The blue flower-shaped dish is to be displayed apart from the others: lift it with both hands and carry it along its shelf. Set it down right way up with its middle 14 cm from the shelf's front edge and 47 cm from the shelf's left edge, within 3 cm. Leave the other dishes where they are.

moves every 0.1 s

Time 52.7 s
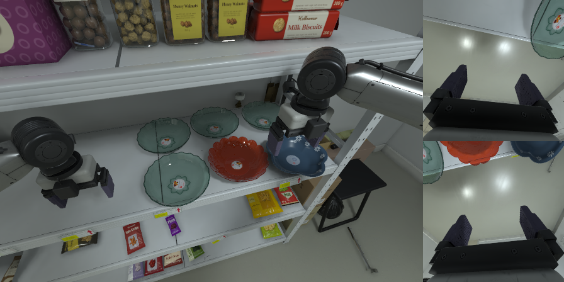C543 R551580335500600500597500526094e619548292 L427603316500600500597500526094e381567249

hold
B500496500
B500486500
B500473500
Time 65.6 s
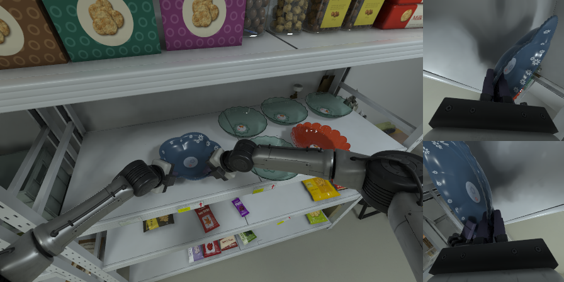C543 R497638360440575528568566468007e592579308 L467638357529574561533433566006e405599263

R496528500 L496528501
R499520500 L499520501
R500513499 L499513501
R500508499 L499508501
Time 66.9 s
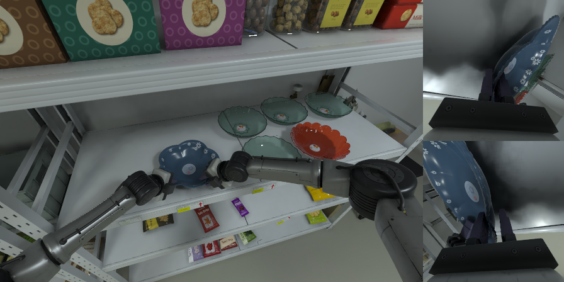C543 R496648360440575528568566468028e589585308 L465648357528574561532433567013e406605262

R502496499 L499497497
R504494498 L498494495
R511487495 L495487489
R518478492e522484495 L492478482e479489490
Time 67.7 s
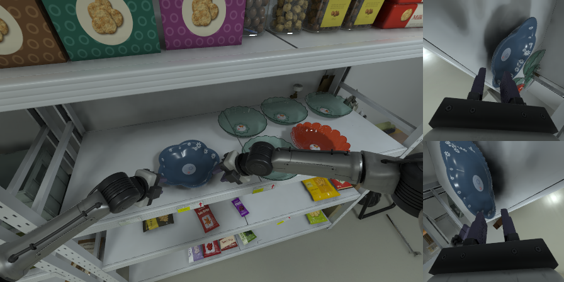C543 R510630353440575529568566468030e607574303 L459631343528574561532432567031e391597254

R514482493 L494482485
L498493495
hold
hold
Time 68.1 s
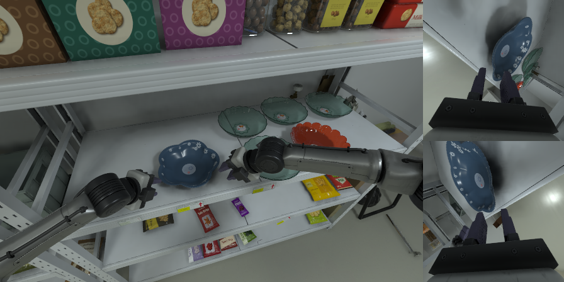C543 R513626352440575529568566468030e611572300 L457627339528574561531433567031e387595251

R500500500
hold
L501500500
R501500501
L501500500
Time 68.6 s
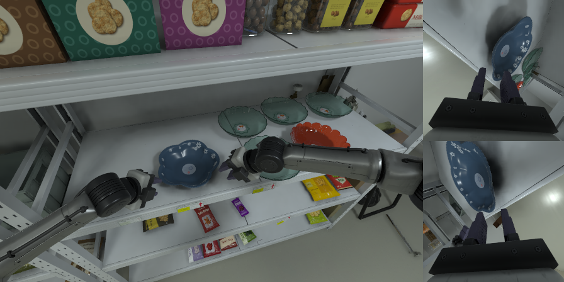C543 R514626352440575529568566468030e611572300 L457627339528574561532433567031e388595252

hold
hold
hold
hold
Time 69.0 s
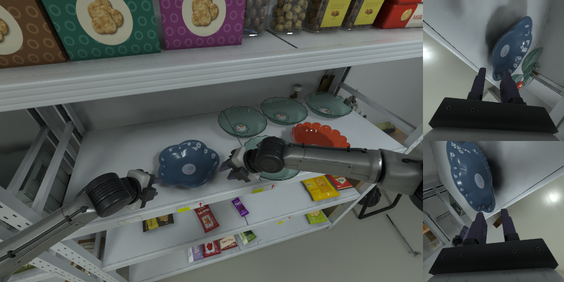C543 R514626352440575529568566468030e611572300 L457627339528574561532433567031e388595252

hold
hold
hold
hold
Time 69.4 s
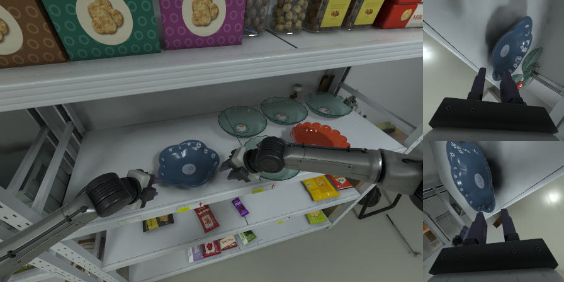C543 R514626352440575529568566468030e611572300 L457627339528574561532433567031e388595252

done
